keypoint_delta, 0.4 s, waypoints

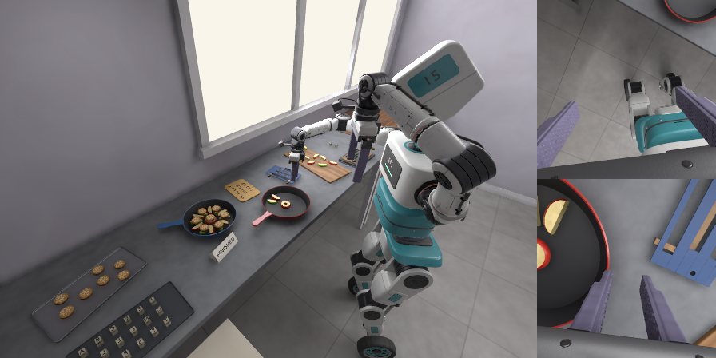R 146 769 1130, -2 100 0, 34 1 94, 37. L 281 424 684, 0 100 0, 13 0 99, 128. Base. Camera 1718, 0 57 82, 100 0 0

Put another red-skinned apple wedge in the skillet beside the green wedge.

R608501604494500502509500495 L500500500500500500500499500 B500500500
